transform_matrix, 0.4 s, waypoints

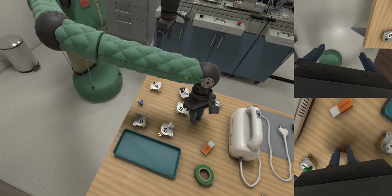R 1065 -398 24, 21 -15 -97, -57 -82 0, 21. L 767 -124 124, 0 0 -100, 0 -100 0, 110. Camera 1015 -766 560, -26 53 -81, 86 50 5
right matrix: 0.791 -0.573 0.213 1.065 -0.554 -0.819 -0.147 -0.398 0.259 -0.001 -0.966 0.024; gripper: 0.021
left matrix: 1.000 0.000 -0.002 0.767 0.000 -1.000 0.002 -0.124 -0.002 -0.002 -1.000 0.124; gripper: 0.110

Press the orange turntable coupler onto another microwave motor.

right matrix: 0.942 -0.223 0.251 1.051 -0.216 -0.975 -0.055 -0.394 0.257 -0.002 -0.966 0.067; gripper: 0.000
left matrix: 1.000 0.000 -0.001 0.767 0.000 -1.000 0.001 -0.124 -0.001 -0.001 -1.000 0.124
